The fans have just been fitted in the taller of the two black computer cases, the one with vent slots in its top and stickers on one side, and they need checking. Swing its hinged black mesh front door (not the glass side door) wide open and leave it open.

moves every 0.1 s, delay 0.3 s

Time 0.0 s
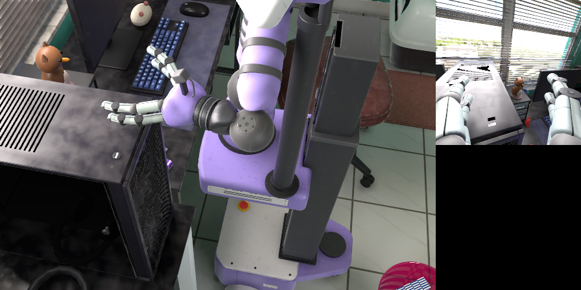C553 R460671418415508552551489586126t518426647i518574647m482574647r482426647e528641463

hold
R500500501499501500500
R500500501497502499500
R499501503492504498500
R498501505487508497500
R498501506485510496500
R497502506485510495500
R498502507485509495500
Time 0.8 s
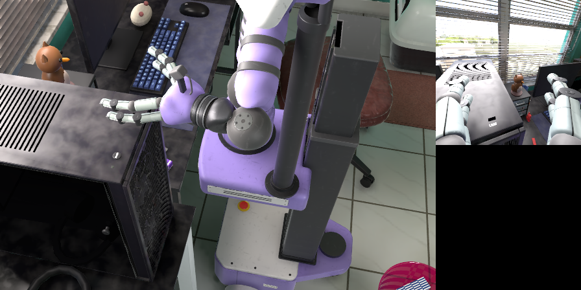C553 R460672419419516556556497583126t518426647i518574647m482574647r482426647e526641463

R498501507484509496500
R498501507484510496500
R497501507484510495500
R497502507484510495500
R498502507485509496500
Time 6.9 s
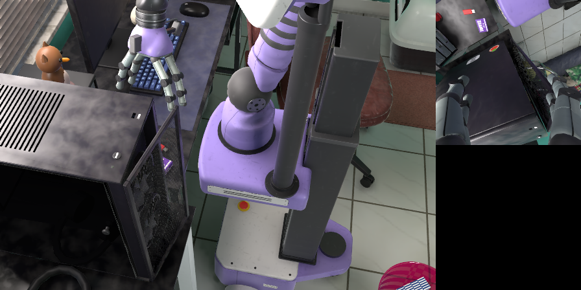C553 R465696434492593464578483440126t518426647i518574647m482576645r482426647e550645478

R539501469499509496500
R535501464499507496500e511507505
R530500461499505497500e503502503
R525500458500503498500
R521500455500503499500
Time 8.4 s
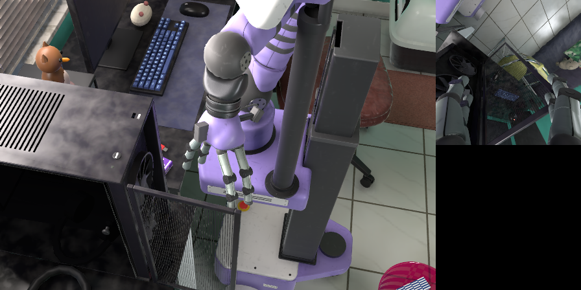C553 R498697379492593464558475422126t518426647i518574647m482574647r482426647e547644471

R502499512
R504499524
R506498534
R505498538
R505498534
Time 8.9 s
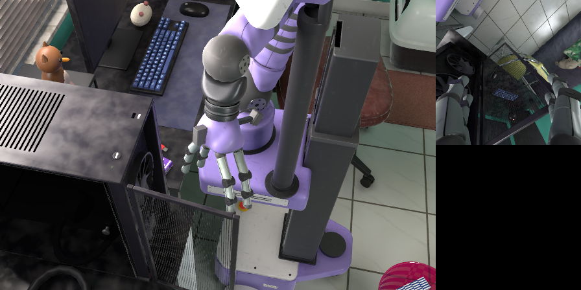C553 R498697379492593464558474423126t518426647i518574647m482574647r482426647e548644472

R504499525
R502500513
hold
hold
hold
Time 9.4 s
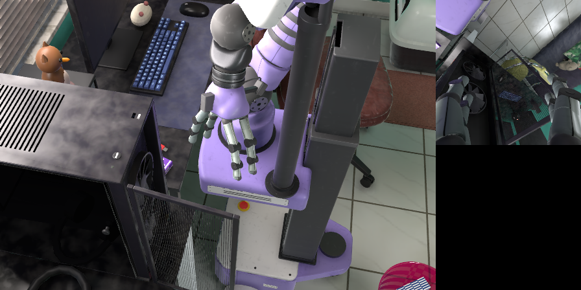C553 R501696397492593463558474423126t518426647i518574647m482574647r482426647e561650482

hold
hold
hold
hold
hold
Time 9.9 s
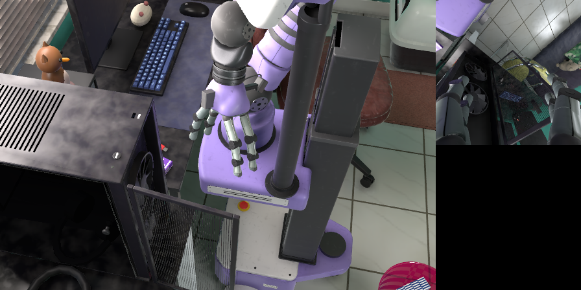C553 R501696398492593464558474423126t518426647i518574647m482574647r482426647e561650482

hold
hold
hold
hold
hold
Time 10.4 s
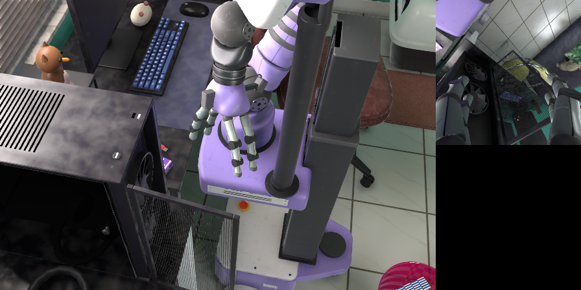C553 R501696397492593464558474423126t518426647i518574647m482574647r482426647e561650482

done
